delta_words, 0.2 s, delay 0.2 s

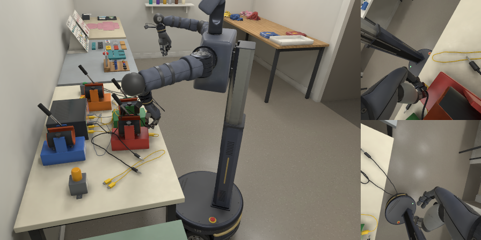R -97 579 1837, 7 74 -67, 33 62 71, 28, tips 15 25 124, 24 68 126, 6 68 125, -10 40 66, -22 39 60. L -146 805 1256, -36 92 13, -92 -37 11, 0, tips 14 -39 126, 24 -52 126, 7 -52 126, -10 -43 56, -22 -42 51. Base. Camera 1711, 2 52 85, 100 -4 0

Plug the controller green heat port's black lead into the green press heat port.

R right 0t500499500i500499500m500500500r500500500l500500500 L right 0 open 24t501512499i500484498m500484499r500502506l500502505 B500500500
